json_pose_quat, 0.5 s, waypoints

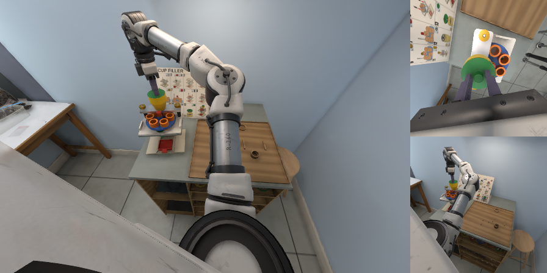R 652 458 1091, 0 0 -100, -62 -78 0, 30. Base. Camera 242 33 1399, 61 28 -74, 41 -91 0
{"arm": {"position": [0.652, 0.458, 1.091], "rotation": [0.001, 0.944, -0.329, 0.000], "gripper": 0.030}, "base": [0.000, 0.000, 0.000]}

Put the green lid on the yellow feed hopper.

{"arm": {"position": [0.646, 0.455, 1.139]}}
